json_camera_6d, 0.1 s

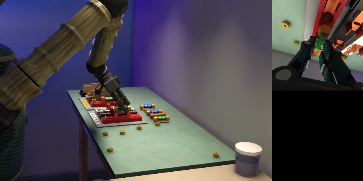R -61 60 1799, 53 76 38, -31 -25 92, 20. Base. Camera 621, 3 -97 -26
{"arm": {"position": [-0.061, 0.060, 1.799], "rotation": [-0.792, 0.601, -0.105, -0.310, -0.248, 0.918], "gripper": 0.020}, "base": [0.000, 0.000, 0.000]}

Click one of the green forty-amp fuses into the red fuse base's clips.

{"arm": {"position": [-0.063, 0.063, 1.799], "rotation": [-0.792, 0.601, -0.105, -0.310, -0.248, 0.918], "gripper": 0.000}, "base": [0.000, 0.000, 0.000]}
